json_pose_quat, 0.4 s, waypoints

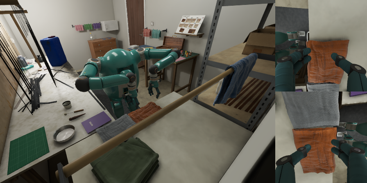R 383 -89 943, 8 0 -100, -100 -5 -8, 52, tips 0 -35 146, 12 34 147, -12 34 147. L 370 123 941, 7 2 -100, 100 5 7, 51, tips 0 35 146, 12 -34 147, -12 -33 147. Base. Camera 1040 -444 1554, -72 43 -54, 54 84 -5
{"right": {"position": [0.383, -0.089, 0.943], "rotation": [0.026, -0.722, 0.690, -0.029], "gripper": 0.052, "thumb": [0.000, -0.035, 0.146], "index": [0.012, 0.034, 0.147], "middle": [-0.012, 0.034, 0.147]}, "left": {"position": [0.370, 0.123, 0.941], "rotation": [0.020, 0.690, 0.723, 0.030], "gripper": 0.051, "thumb": [0.000, 0.035, 0.146], "index": [0.012, -0.034, 0.147], "middle": [-0.012, -0.033, 0.147]}, "base": [0.000, 0.000, 0.000]}

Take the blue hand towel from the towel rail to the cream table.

{"right": {"position": [0.459, -0.041, 1.067], "rotation": [0.152, -0.716, 0.674, -0.104]}, "left": {"position": [0.451, 0.163, 1.065], "rotation": [0.097, 0.670, 0.720, 0.155], "middle": [-0.012, -0.034, 0.147]}}
